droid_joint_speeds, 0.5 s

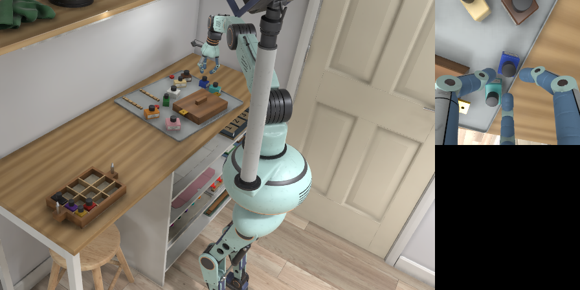R joints 41 67 41 7 65 57, 549 -458 103, 10 1 -99, -19 -98 -3, 36, tips 0 -26 146, 22 13 146, -23 13 146. Torso joints 321. Base. Camera -457 1204 1115, 37 -71 -60, -83 -54 13

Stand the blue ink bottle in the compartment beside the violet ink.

[0.00, 0.04, -0.02, 0.01, -0.02, 0.01, 0.74, 0.000, 0.000, 0.000, 0.000, 0.000, 0.000, 0.000, 0.000, 0.000, 0.000, 0.000, 0.000, 0.000]
